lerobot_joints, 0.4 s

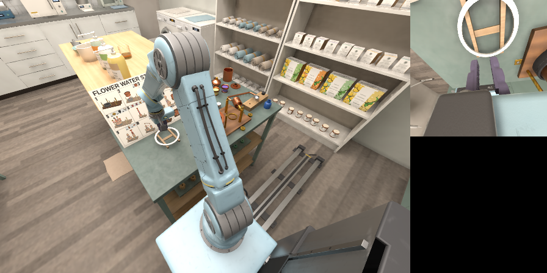R joints 13 30 11 107 -21 51 -12, 542 -45 104, 0 0 -100, 1 -100 0, 19. Torso joints 418. Base. Camera 0 134 643, 51 -43 -75, -65 -76 0
{"j1.pos": 13.2, "j2.pos": 29.7, "j3.pos": 10.8, "j4.pos": 107.0, "j5.pos": -21.4, "j6.pos": 51.3, "j7.pos": -11.9, "grip.pos": 27, "t1.pos": 417.8, "forward.pos": 0.0, "left.pos": 0.0, "turn_left.pos": 0.0}

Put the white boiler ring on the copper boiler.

{"j1.pos": 6.6, "j2.pos": 36.8, "j3.pos": 9.5, "j4.pos": 104.7, "j5.pos": -21.1, "j6.pos": 45.5, "j7.pos": -3.5, "grip.pos": 27, "t1.pos": 417.9, "forward.pos": 0.0, "left.pos": 0.0, "turn_left.pos": 0.0}
